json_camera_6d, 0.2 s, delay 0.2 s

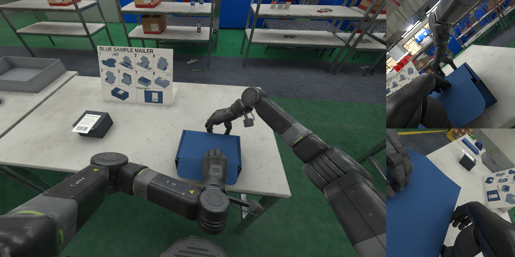R 110 22 710, 0 67 74, -98 -13 12, 46, tips 15 16 124, 21 78 125, 4 77 125, -12 78 122, -28 80 110. L 89 146 574, 8 30 95, -15 95 -29, 96, tips 15 11 123, 21 -102 126, 4 -101 125, -13 -103 122, -28 -102 104. Base. Head 7 46. Camera 1405, 0 -67 -74
{"right": {"position": [0.110, 0.022, 0.710], "rotation": [-0.178, 0.728, -0.662, -0.984, -0.131, 0.121], "gripper": 0.046, "thumb": [0.015, 0.016, 0.124], "index": [0.021, 0.078, 0.125], "middle": [0.004, 0.077, 0.125], "ring": [-0.012, 0.078, 0.122], "little": [-0.028, 0.080, 0.110]}, "left": {"position": [0.089, 0.146, 0.574], "rotation": [0.986, 0.120, -0.117, -0.150, 0.946, -0.287], "gripper": 0.096, "thumb": [0.015, 0.011, 0.123], "index": [0.021, -0.102, 0.126], "middle": [0.004, -0.101, 0.125], "ring": [-0.013, -0.103, 0.122], "little": [-0.028, -0.102, 0.104]}, "base": [0.000, 0.000, 0.000], "head": [0.125, 0.805]}

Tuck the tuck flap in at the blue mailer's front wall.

{"right": {"position": [0.110, 0.023, 0.710], "rotation": [-0.176, 0.727, -0.664, -0.984, -0.129, 0.120], "gripper": 0.046, "thumb": [0.015, 0.016, 0.124], "index": [0.022, 0.077, 0.125], "middle": [0.004, 0.077, 0.125], "ring": [-0.012, 0.078, 0.122], "little": [-0.028, 0.080, 0.110]}, "left": {"position": [0.093, 0.113, 0.578], "rotation": [0.986, 0.124, -0.114, -0.150, 0.953, -0.263], "gripper": 0.090, "thumb": [0.015, 0.005, 0.125], "index": [0.021, -0.101, 0.125], "middle": [0.004, -0.102, 0.126], "ring": [-0.013, -0.102, 0.122], "little": [-0.027, -0.101, 0.104]}, "base": [0.000, 0.000, 0.000], "head": [0.126, 0.805]}
